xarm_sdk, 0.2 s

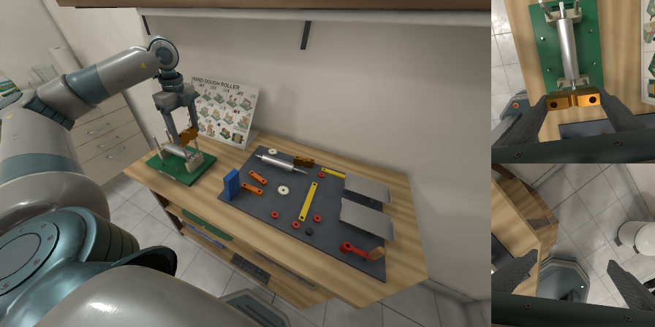R 405 -444 185, 0 0 -100, -69 -72 0, 128. L 471 485 195, 0 1 -100, 100 0 0, 88. Base. Head 29 44. Camera 125 40 546, 63 35 -70, 49 -87 0
right.set_servo_cartesian([405.0, -444.3, 184.8, 180.0, 0.2, -43.8])
right.set_gripper_position(850)
left.set_servo_cartesian([471.0, 485.2, 194.8, -179.8, -0.4, 90.2])
left.set_gripper_position(583)
base.move(0.0, 0.0, 0.0)
head.move(29.0, 44.1)

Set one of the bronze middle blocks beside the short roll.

right.set_servo_cartesian([405.0, -444.4, 184.8, 180.0, 0.2, -43.8])
left.set_servo_cartesian([470.7, 485.8, 183.8, -179.7, -0.5, 90.3])
left.set_gripper_position(516)
base.move(-0.1, 0.1, 0.0)
